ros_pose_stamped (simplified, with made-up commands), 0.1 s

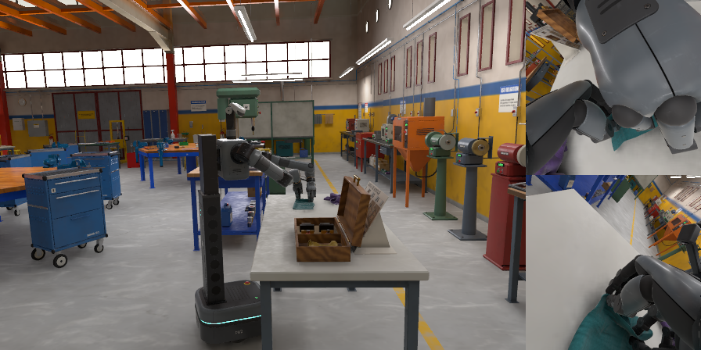R 567 170 830, 12 -4 -99, 46 89 2, 0, tips 16 42 121, 24 57 125, 6 53 123, -14 43 56. L 637 109 818, 0 -1 -100, 26 97 -1, 0, tips 18 -42 121, 25 -58 124, 6 -57 124, -14 -42 56. Base. Camera -479 -2454 1429, 28 95 -15, 96 -29 -3
right_pose: {position: {x: 0.5667, y: 0.1697, z: 0.8296}, orientation: {x: 0.236, y: 0.970, z: -0.004, w: 0.063}}
right_gripper: {position: 0.0000}
right_thumb: {thumb_x: 0.0163, thumb_y: 0.0421, thumb_z: 0.1215}
right_index: {index_x: 0.0244, index_y: 0.0573, index_z: 0.1247}
right_middle: {middle_x: 0.0056, middle_y: 0.0535, middle_z: 0.1231}
right_ring: {ring_x: -0.0135, ring_y: 0.0426, ring_z: 0.0564}
left_pose: {position: {x: 0.6368, y: 0.1094, z: 0.8178}, orientation: {x: 0.131, y: 0.991, z: -0.006, w: 0.000}}
left_gripper: {position: 0.0000}
left_thumb: {thumb_x: 0.0180, thumb_y: -0.0424, thumb_z: 0.1210}
left_index: {index_x: 0.0245, index_y: -0.0583, index_z: 0.1245}
left_middle: {middle_x: 0.0056, middle_y: -0.0565, middle_z: 0.1237}
left_ring: {ring_x: -0.0135, ring_y: -0.0425, ring_z: 0.0564}
base: {forward: 0.0000, left: 0.0000, turn_left: 0.000}

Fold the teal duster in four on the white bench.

right_pose: {position: {x: 0.5636, y: 0.1639, z: 0.8374}, orientation: {x: 0.236, y: 0.970, z: -0.004, w: 0.063}}
right_thumb: {thumb_x: 0.0198, thumb_y: 0.0618, thumb_z: 0.1126}
right_index: {index_x: 0.0235, index_y: 0.0446, index_z: 0.1192}
right_middle: {middle_x: 0.0056, middle_y: 0.0446, middle_z: 0.1183}
right_ring: {ring_x: -0.0134, ring_y: 0.0425, ring_z: 0.0565}
left_pose: {position: {x: 0.6357, y: 0.1061, z: 0.8276}, orientation: {x: 0.130, y: 0.991, z: -0.007, w: 0.001}}
left_thumb: {thumb_x: 0.0201, thumb_y: -0.0604, thumb_z: 0.1129}
left_index: {index_x: 0.0235, index_y: -0.0454, index_z: 0.1194}
left_middle: {middle_x: 0.0056, middle_y: -0.0467, middle_z: 0.1187}
left_ring: {ring_x: -0.0133, ring_y: -0.0421, ring_z: 0.0566}
base: {forward: 0.0001, left: 0.0000, turn_left: 0.000}
